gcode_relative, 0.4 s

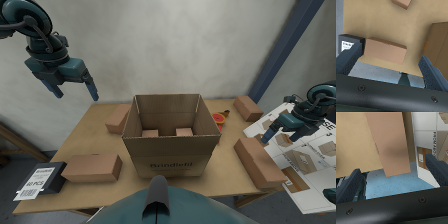R 345 -462 226, -1 0 -100, -1 -100 0, 110. L 451 273 394, 18 14 -97, -1 -99 -14, 100. Base. Head -4 41. Camera 113 -6 597, 75 -5 -66, -7 -100 0

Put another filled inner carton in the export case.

T1 G91 G1 X0.4 Y0.3 Z-21.5
